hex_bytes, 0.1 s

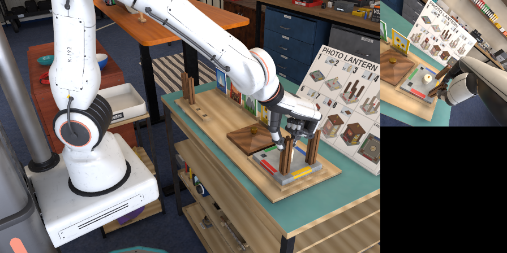R 231 536 728, 2 100 1, 92 -2 40, 5, tips 22 49 176, 22 86 178, 10 64 90, -15 60 80, -31 59 72. Base. Camera 688, -4 54 84, 100 7 0

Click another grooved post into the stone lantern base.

800800800800800800FFF800800800800800800800800800800800800800800800800800800
